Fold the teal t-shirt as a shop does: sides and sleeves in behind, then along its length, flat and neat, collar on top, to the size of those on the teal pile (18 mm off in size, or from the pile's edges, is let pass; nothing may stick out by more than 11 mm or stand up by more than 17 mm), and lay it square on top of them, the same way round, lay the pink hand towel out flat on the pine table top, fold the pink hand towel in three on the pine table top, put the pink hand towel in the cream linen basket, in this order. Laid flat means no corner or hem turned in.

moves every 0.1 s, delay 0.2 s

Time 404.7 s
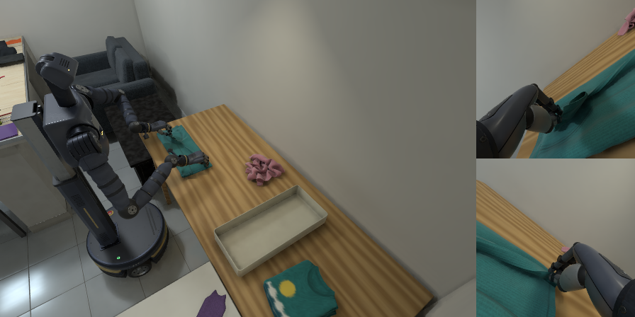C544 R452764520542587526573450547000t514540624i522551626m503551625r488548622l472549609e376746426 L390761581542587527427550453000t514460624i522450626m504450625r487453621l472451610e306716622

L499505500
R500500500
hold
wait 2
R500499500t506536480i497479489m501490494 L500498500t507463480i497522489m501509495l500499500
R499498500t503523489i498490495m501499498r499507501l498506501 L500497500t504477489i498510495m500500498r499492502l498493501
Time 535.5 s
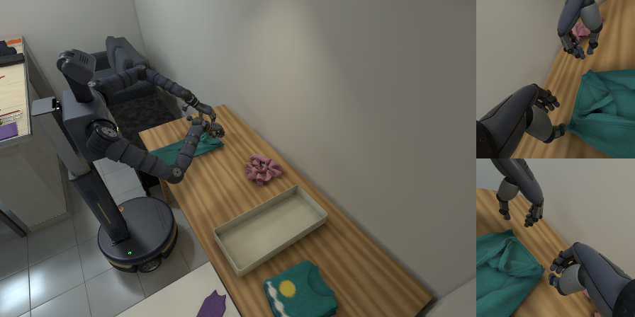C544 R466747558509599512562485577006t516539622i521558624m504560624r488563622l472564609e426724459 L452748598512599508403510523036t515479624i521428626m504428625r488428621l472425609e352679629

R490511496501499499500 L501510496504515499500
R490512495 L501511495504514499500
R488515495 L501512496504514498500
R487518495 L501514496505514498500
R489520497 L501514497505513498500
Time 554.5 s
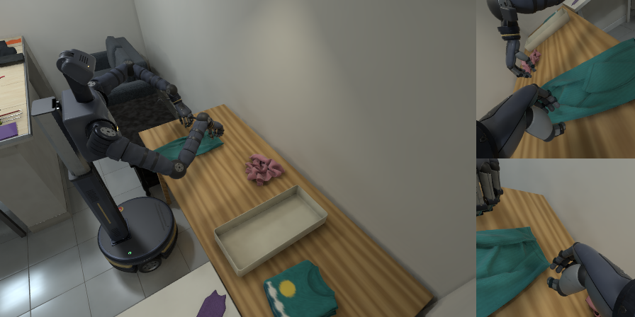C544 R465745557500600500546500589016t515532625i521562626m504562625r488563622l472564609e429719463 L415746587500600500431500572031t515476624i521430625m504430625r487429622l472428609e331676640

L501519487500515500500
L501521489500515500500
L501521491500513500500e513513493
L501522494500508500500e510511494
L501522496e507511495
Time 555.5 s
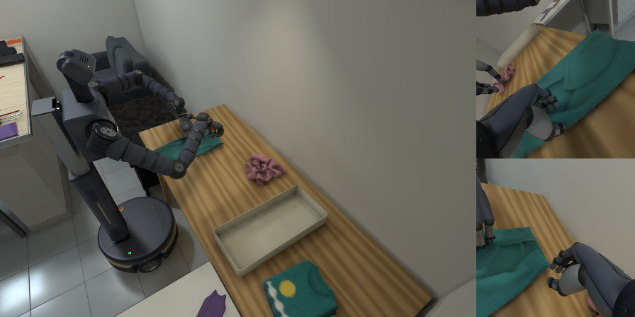C544 R465745557500600500546500589016t515532625i521562626m504562625r488563622l472564609e429719463 L416765579500600500457500590031t515476624i521430625m504430625r487429622l472428609e342689634

hold
Lt500495500i500505500m500505500r500506500l500505500
hold
Li500505500m500505500r500506500l501506500
Lt500496500i500505500m500505500r500506500l501506500
Lt500496500i500505500m500505500r500506500l500506500
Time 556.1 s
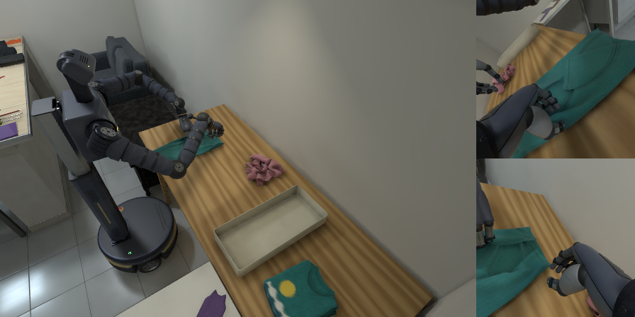C544 R465745557500600500546500589016t515532625i521562626m504562625r488563622l472564609e429719463 L416765579500600500457500590023t515472624i521435625m504434625r487434622l472432609e342689634

Li500505500m500505500r500506499l500506500
Lt500496500i500505500m500505500r500506499l500506500
Lt500496500i500505500m500505500r500506500l500506500
Lt500496500i500505500m500505500l500506500
Lt500495500i500506500m500505500r500505500l500506500
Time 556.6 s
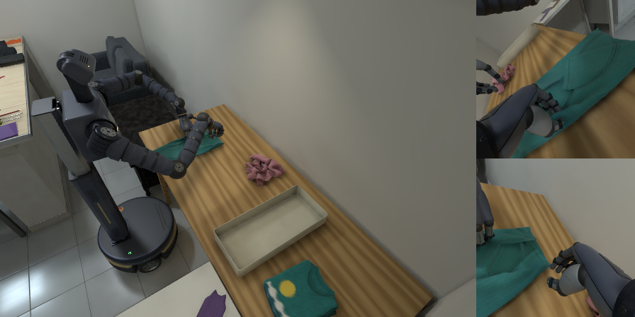C544 R465745557500600500546500589016t515532625i521562626m504562625r488563622l472564609e429719463 L416765579500600500457500590010t515467624i521442626m504442625r487443621l472442610e342689634

Lt499495500i500506500m500505500r500506500l500506500
Lt499495500i500506499m500505500r500506500
Lt500493499i500507498m500506499
Lt500494499i500504499m500502499
Lt501482494i499510496m501505497
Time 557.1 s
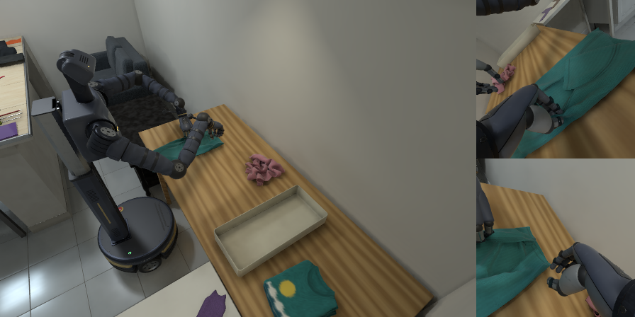C544 R465745557500600500546500589016t515532625i521562626m504562625r488563622l472564609e429719463 L416765579500600500457500590002t515464626i521448626m504448626r487452622l472450610e342689634

Lt503467486i497518492m501509495
Lt505458477i497524488m501513493
hold
hold
hold
Lt506459477m502513493
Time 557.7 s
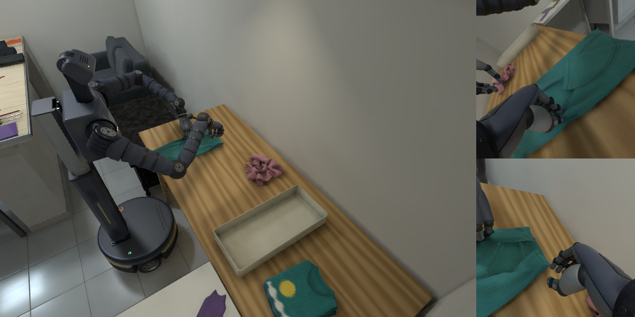C544 R465745557500600500546500589016t515532625i521562626m504562625r488563622l472564609e429719463 L416765579500600500457500590000t515461625i521449626m503449626r487453622l472451610e342689634

Li497525487
hold
Lm496513493
hold
Li496524488
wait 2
L500497499
L501494498
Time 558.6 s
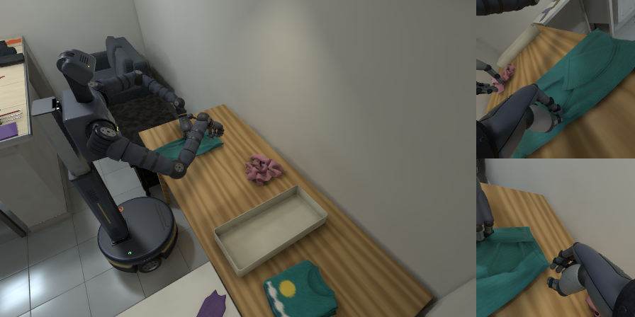C544 R465745557500600500546500589016t515532625i521562626m504562625r488563622l472564609e429719463 L416765579500600500457500590000t515461625i522449626m509448626r487453622l472451610e342689634

L501491496
L501489494
L502490493
L502494491
L503496488
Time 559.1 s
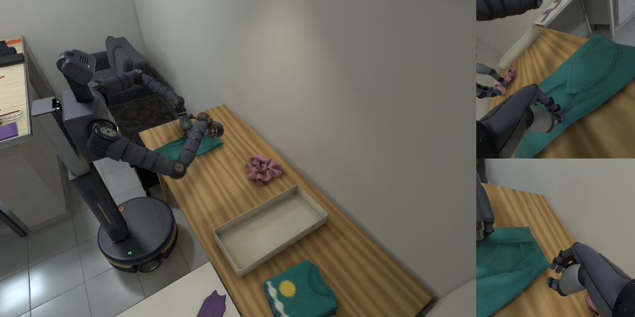C544 R465745557500600500546500589016t515532625i521562626m504562625r488563622l472564609e429719463 L417761577500600500457500590000t515461625i522449626m509448626r487453622l472451610e342688634

L504498486
L505499486
L504500487
L503502490
L502505493e505499497
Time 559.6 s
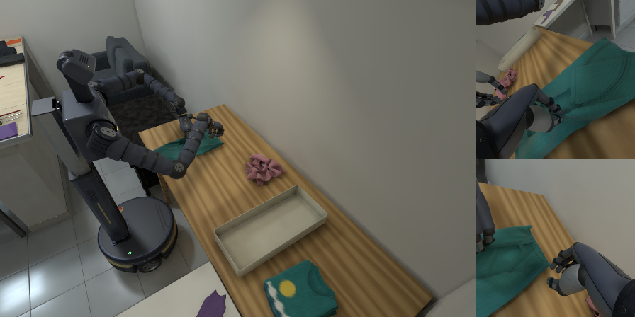C544 R465745557500600500546500589016t515532625i521562626m504562625r488563622l472564609e429719463 L419760570499600500457500590000t515461625i522449626m509448626r487453622l472451610e346687632

L501507496
L500506497
hold
L500501500
hold
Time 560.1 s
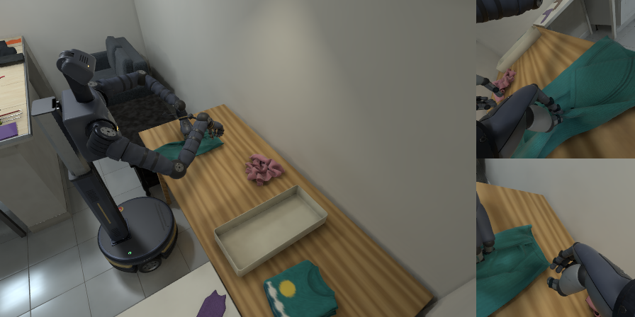C544 R465745557500600500546500589016t515532625i521562626m504562625r488563622l472564609e429719463 L420762567500600500457500590000t515461625i522449626m509448626r487453622l472451610e349688630

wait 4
L499501501
L499502503
L498503505
L498504505
L498505505
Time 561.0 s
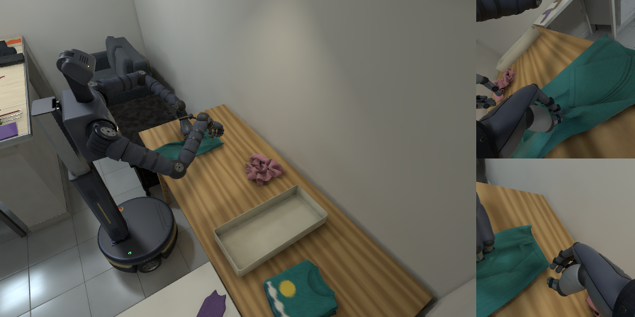C544 R465745557500600500546500589016t515532625i521562626m504562625r488563622l472564609e429719463 L419763568500600500457500590000t515461625i522449626m509448626r487453622l472451610e349688630

L498505505
L498504505
L499503503
L499502502
hold
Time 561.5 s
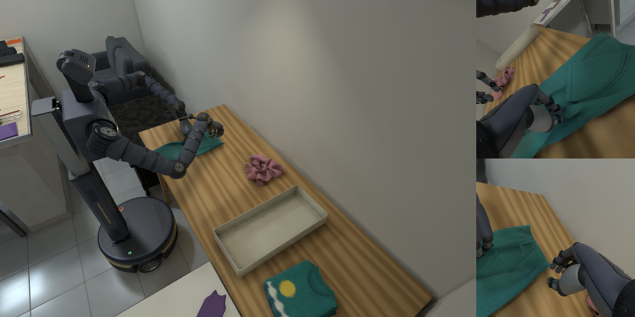C544 R465745557500600500546500589016t515532625i521562626m504562625r488563622l472564609e429719463 L418766571500600500457500590000t515461625i522449626m509448626r487453622l472451610e347690631

L500500500
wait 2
Lt505460478m496513493
Lt504471486i497515493m496507495r500495500l499495500
Lt501495496i499495500m496495498r500490500l498486501
Lt500512500i499485500m497485500r500480500l500481500
Lt501516500i500483500m498487499r500486500
